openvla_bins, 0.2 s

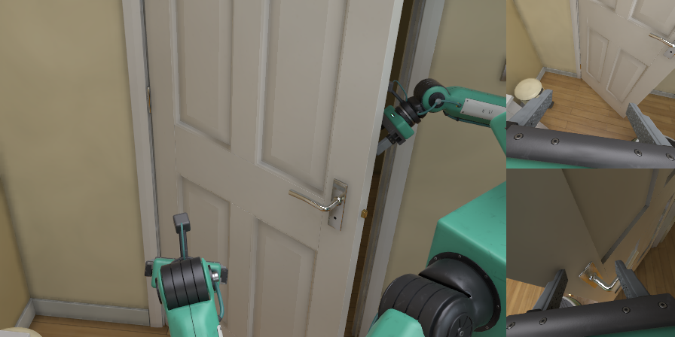R 282 -50 1516, -75 62 22, -13 -46 88, 71. L -122 183 1103, -10 5 99, 99 10 9, 110. Camera 1932, 4 -83 -56

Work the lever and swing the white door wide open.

105 144 103 129 124 127 164 128 128 128 128 128 128 255
